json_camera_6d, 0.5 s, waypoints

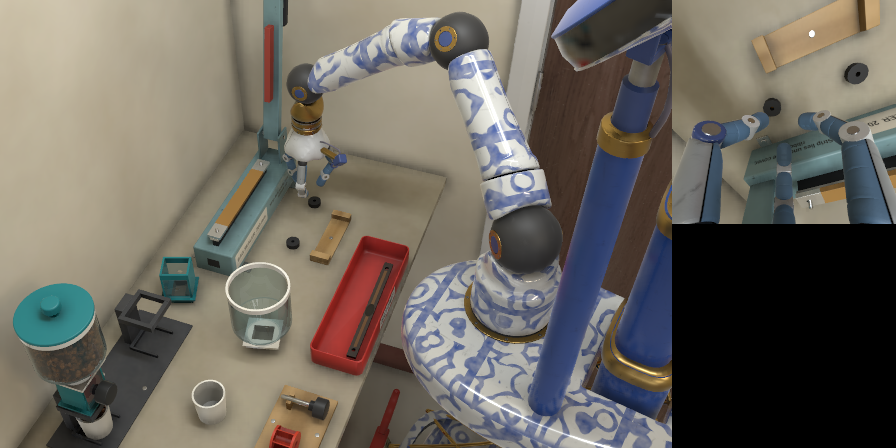R -59 -85 1736, -1 71 70, -95 21 -23, 37, tips 0 -27 146, 23 13 145, -22 13 145. Base. Camera 2022, -1 -71 -71
{"arm": {"position": [-0.059, -0.085, 1.736], "rotation": [0.305, 0.674, -0.673, -0.952, 0.205, -0.226], "gripper": 0.037, "thumb": [0.000, -0.027, 0.146], "index": [0.023, 0.013, 0.145], "middle": [-0.022, 0.013, 0.145]}, "base": [0.000, 0.000, 0.000]}

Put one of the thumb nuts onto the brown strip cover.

{"arm": {"position": [-0.046, -0.080, 1.756], "rotation": [0.251, 0.678, -0.691, -0.968, 0.183, -0.172], "gripper": 0.041, "thumb": [0.000, -0.028, 0.146], "index": [0.025, 0.015, 0.146], "middle": [-0.025, 0.015, 0.146]}, "base": [0.000, 0.000, 0.000]}
